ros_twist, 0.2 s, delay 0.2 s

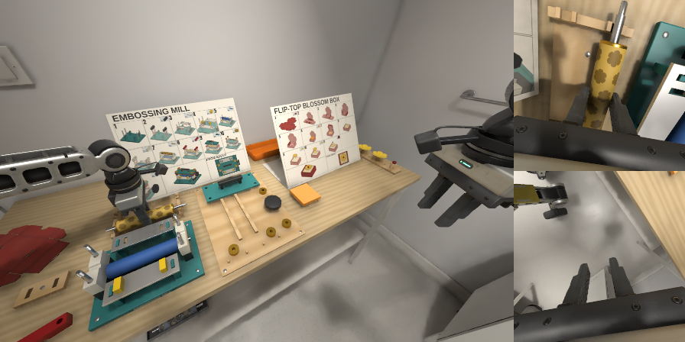R 333 -329 192, 0 0 -100, 100 -1 0, 31. L 447 323 31, 0 0 -100, -89 -46 0, 31. Base. Head 0 37. Camera 127 0 441, 80 0 -61, 0 -100 0

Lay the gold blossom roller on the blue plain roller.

right_twist: {linear: {x: 0.000, y: 0.000, z: 0.000}, angular: {x: 0.00, y: 0.00, z: 0.00}}
right_gripper: {position: 0.031}
left_twist: {linear: {x: -0.118, y: -0.068, z: 0.159}, angular: {x: 0.00, y: 0.00, z: 0.00}}
left_gripper: {position: 0.000}
cmd_vel: {linear: {x: 0.000, y: 0.000}, angular: {z: 0.00}}
head: {pan: 0.00, tilt: 0.00}
